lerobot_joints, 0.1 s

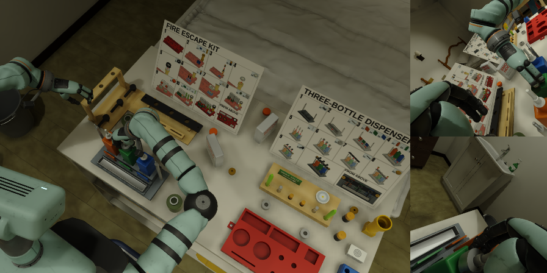R joints 95 30 -63 85 130 -81 -14, 470 87 154, 0 -2 -100, -31 95 -2, 24, tips 12 20 104, 21 56 105, 5 58 105. L joints 77 101 -50 117 134 -54 -1, 491 252 265, 14 -16 -98, -63 75 -21, 27, tips 12 -20 104, 20 -58 105, 5 -59 105. Torso joints 170. Base. Camera 204 -406 1192, 38 25 -89, 54 -84 0
{"right_j1.pos": 95.0, "right_j2.pos": 30.1, "right_j3.pos": -63.2, "right_j4.pos": 85.0, "right_j5.pos": 129.5, "right_j6.pos": -81.4, "right_j7.pos": -13.9, "right_grip.pos": 30, "right_thumb_x.pos": 11.5, "right_thumb_y.pos": 20.1, "right_thumb_z.pos": 104.3, "right_index_x.pos": 20.8, "right_index_y.pos": 56.1, "right_index_z.pos": 105.3, "right_middle_x.pos": 5.0, "right_middle_y.pos": 57.8, "right_middle_z.pos": 105.3, "left_j1.pos": 77.4, "left_j2.pos": 101.1, "left_j3.pos": -49.7, "left_j4.pos": 117.3, "left_j5.pos": 133.7, "left_j6.pos": -54.0, "left_j7.pos": -0.9, "left_grip.pos": 33, "left_thumb_x.pos": 12.4, "left_thumb_y.pos": -19.5, "left_thumb_z.pos": 104.0, "left_index_x.pos": 20.0, "left_index_y.pos": -58.4, "left_index_z.pos": 105.0, "left_middle_x.pos": 5.1, "left_middle_y.pos": -59.1, "left_middle_z.pos": 105.4, "t1.pos": 170.4, "forward.pos": 0.0, "left.pos": 0.0, "turn_left.pos": 0.0}

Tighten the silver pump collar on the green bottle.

{"right_j1.pos": 98.1, "right_j2.pos": 36.1, "right_j3.pos": -69.5, "right_j4.pos": 97.5, "right_j5.pos": 109.1, "right_j6.pos": -66.2, "right_j7.pos": 17.7, "right_grip.pos": 12, "right_thumb_x.pos": 14.6, "right_thumb_y.pos": 40.7, "right_thumb_z.pos": 98.3, "right_index_x.pos": 18.8, "right_index_y.pos": 46.1, "right_index_z.pos": 102.3, "right_middle_x.pos": 4.5, "right_middle_y.pos": 48.2, "right_middle_z.pos": 101.9, "left_j1.pos": 77.3, "left_j2.pos": 101.1, "left_j3.pos": -49.7, "left_j4.pos": 117.2, "left_j5.pos": 133.9, "left_j6.pos": -53.9, "left_j7.pos": -1.1, "left_grip.pos": 33, "left_thumb_x.pos": 12.5, "left_thumb_y.pos": -19.3, "left_thumb_z.pos": 104.1, "left_index_x.pos": 19.9, "left_index_y.pos": -58.4, "left_index_z.pos": 105.0, "left_middle_x.pos": 5.0, "left_middle_y.pos": -59.1, "left_middle_z.pos": 104.7, "t1.pos": 170.5, "forward.pos": 0.0, "left.pos": 0.0, "turn_left.pos": 0.0}
